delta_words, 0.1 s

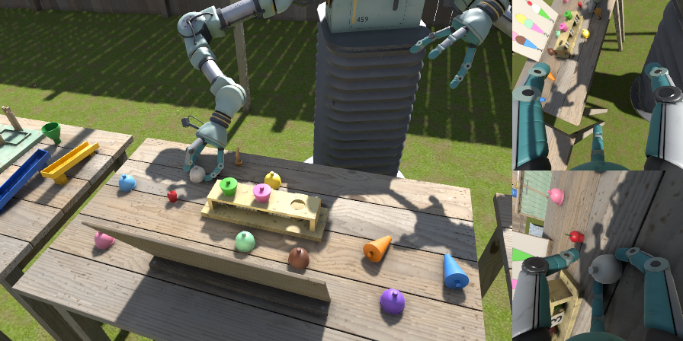R -231 704 811, -48 61 -63, 37 79 48, 61, tips 0 -38 147, 33 19 147, -33 20 147. L 427 464 908, -71 68 -19, -31 -5 95, 142, tips 0 82 147, 71 -41 147, -71 -41 147. Base. Camera 732, -5 66 75, 100 8 0

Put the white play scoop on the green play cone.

R down 2 near 2 tipaway 0 close 1t500500500i500500500m500500500 L right 0 tipaway 0
